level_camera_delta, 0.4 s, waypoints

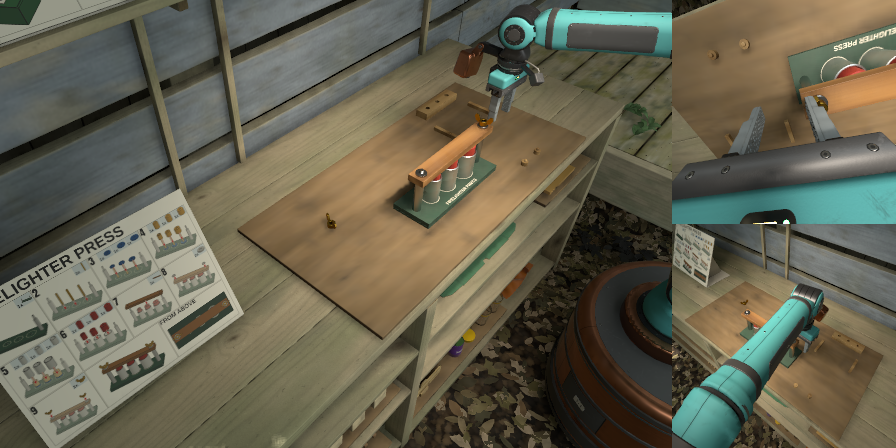R 419 786 1206, -1 100 -1, -71 -1 -70, 52. Camera 960, 0 70 71, 100 0 0

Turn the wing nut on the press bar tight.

R468500486500498500501
